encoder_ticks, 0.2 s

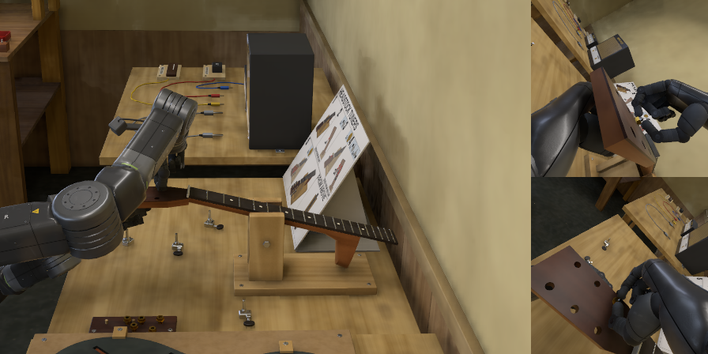R joints 109 15 -77 68 113 -77 -33, 550 39 195, 0 -1 -100, 3 100 -1, 1, tips 18 35 106, 18 58 108, 6 44 67, -10 41 60, -21 40 54. L joints 35 -1 -52 110 -77 -83 155, 536 41 172, 95 -19 26, -19 -98 -2, 5, tips 16 -32 124, 16 -60 125, 7 -45 62, -10 -43 56, -22 -42 51. Torso joints 176. Base. Camera 295 -1468 865, 28 88 -39, 96 -30 2
3291,2216,1169,2823,3330,1177,1672,1,18,35,106,18,58,108,6,44,67,-10,41,60,-21,40,54,2442,2042,1454,3301,1170,1105,3813,5,16,-32,124,16,-60,125,7,-45,62,-10,-43,56,-22,-42,51,176,0,0,2048

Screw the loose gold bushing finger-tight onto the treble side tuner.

3342,2280,1093,2993,3176,1306,2097,0,18,43,102,19,50,104,6,44,67,-10,41,59,-21,40,54,2443,2040,1456,3300,1170,1105,3812,0,23,-50,118,18,-45,119,7,-45,62,-10,-43,56,-22,-42,51,176,0,0,2048
